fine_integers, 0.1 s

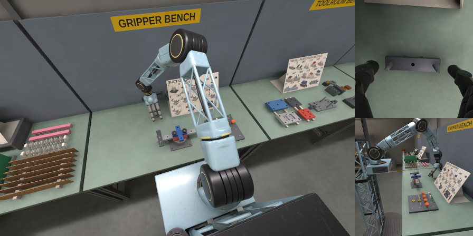R 765 144 53, -1 -14 -99, -100 3 1, 132, tips 0 -79 176, 30 122 159, 0 76 178, -30 121 160. Base. Head -17 54. Camera 10 182 922, 56 -17 -81, -29 -96 0
76479,14394,5308,21043,-21769,1448,13205,0,-7891,17627,3034,12210,15933,0,7644,17832,-3034,12128,16005,0,0,0,-2958,9410

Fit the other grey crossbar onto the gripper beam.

76488,14406,3929,21070,-21796,1417,13277,0,-7953,17608,3034,12604,15540,0,7679,17825,-3034,12491,15652,5,0,1,-2951,9413
